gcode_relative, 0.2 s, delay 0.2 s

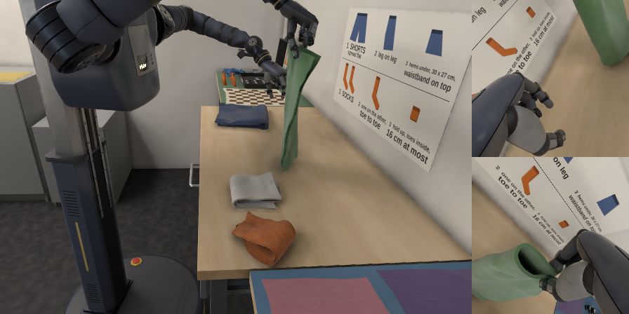R 528 132 500, 5 -25 -97, 98 20 0, 0, tips 14 36 125, 17 52 126, 7 45 63, -10 43 56, -22 41 51. L 480 403 305, 17 -12 -98, -80 56 -21, 22, tips 15 -21 124, 15 -73 125, 6 -43 74, -10 -40 66, -21 -39 60. Base. Camera 451 -801 624, -9 89 -45, 99 12 4

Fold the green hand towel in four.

T2 G91 G1 X0.0 Y0.0 Z0.0 A0.0 B0.0 C0.0 S22.0
